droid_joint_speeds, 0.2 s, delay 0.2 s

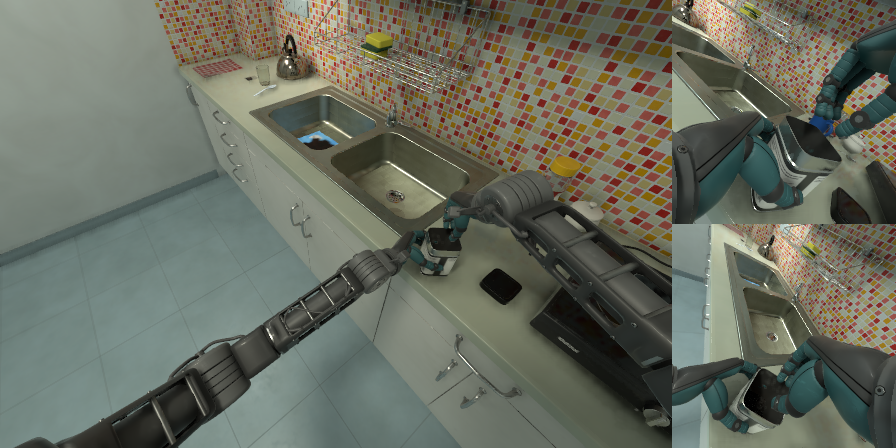R joints 91 12 -93 57 -103 54 -155, 726 -7 152, 0 0 -100, 91 41 0, 23, tips 15 27 125, 21 64 126, 4 65 125, -12 67 122. L joints 33 9 -32 75 17 -29 82, 723 4 53, 39 -82 -42, -90 -43 0, 69, tips 15 -5 124, 21 -89 125, 4 -89 125, -12 -89 121. Torso joints 337. Camera 230 36 639, 59 31 -75, 46 -89 0

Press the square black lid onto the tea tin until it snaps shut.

[0.04, 0.13, -0.07, 0.14, -0.14, 0.06, 0.36, 0.00, 0.000, -0.017, -0.003, 0.000, 0.023, -0.003, 0.000, 0.027, 0.000, 0.000, 0.015, -0.001, 0.00, 0.00, 0.00, 0.00, 0.00, 0.00, 0.00, 0.44, 0.000, 0.000, 0.000, 0.000, 0.000, 0.000, 0.000, 0.000, 0.000, 0.000, 0.000, 0.000, 0.000]
